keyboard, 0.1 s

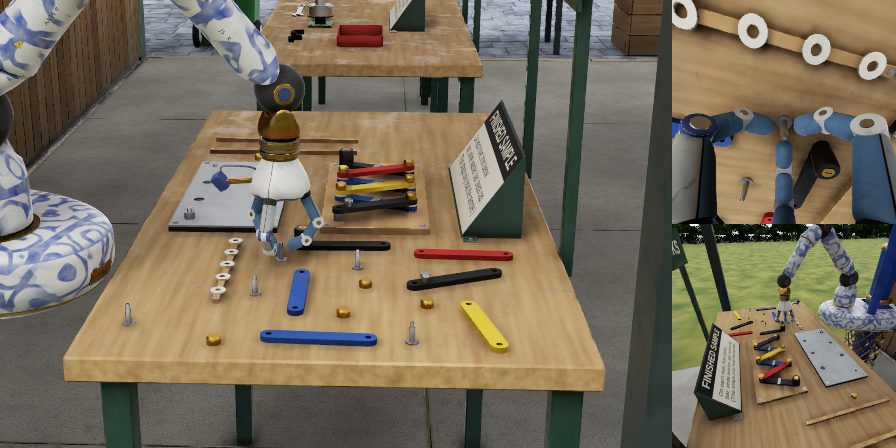R -87 613 1606, -2 100 0, 31 0 95, 23, tips 0 -20 132, 17 10 132, -17 10 132. Base. Camera 1491, 0 34 94, 100 0 0

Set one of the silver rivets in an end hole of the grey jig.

-
